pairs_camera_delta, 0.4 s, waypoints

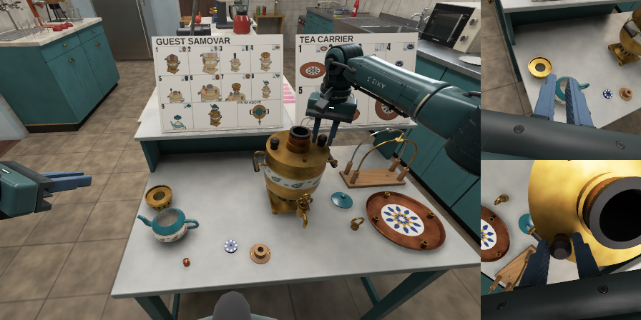R 228 -58 618, 1 78 63, -92 -24 31, 30. L -306 36 422, 36 -3 93, 90 28 -34, 14. Base. Camera 1348, 0 -76 -64

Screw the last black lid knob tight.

R: position x=+0 y=+0 z=+0 rotation rx=-0.3 ry=-25.9 rz=-21.8 | L: position x=+0 y=+0 z=+0 | base forward=+0 left=+0 turn_left=+0.0
